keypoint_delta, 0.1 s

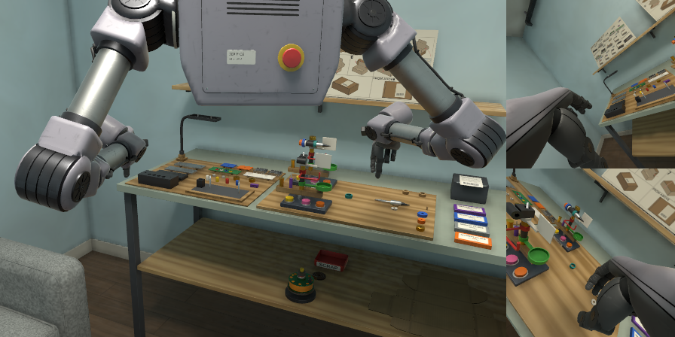R 402 419 1316, -2 100 0, 14 0 99, 37, tips 15 21 124, 23 73 125, 5 73 126, -11 40 66, -27 37 60. L -341 347 1171, -6 86 50, 10 50 -86, 96, tips 15 12 123, 26 -105 124, 5 -106 125, -16 -106 122, -40 -102 103. Base. Camera 1377, 1 30 95, 100 -2 0

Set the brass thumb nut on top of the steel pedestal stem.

R540528477486501500517501501t500500500i500500500m500500500r500500500l500500500 L500500500500500500500500500t500500500m500500500l500500500 B500500500
